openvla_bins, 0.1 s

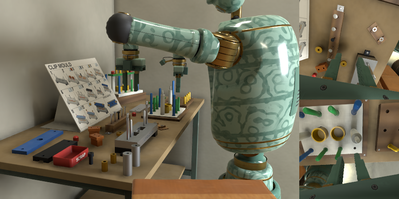R 143 -51 1533, -1 98 21, 13 -20 97, 24. L -77 -47 1244, -1 98 21, 95 8 -30, 34. Base. Camera 1198, 1 -98 -20

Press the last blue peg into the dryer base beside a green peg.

128 122 146 128 128 128 62 128 128 128 128 128 128 79 128 128 128
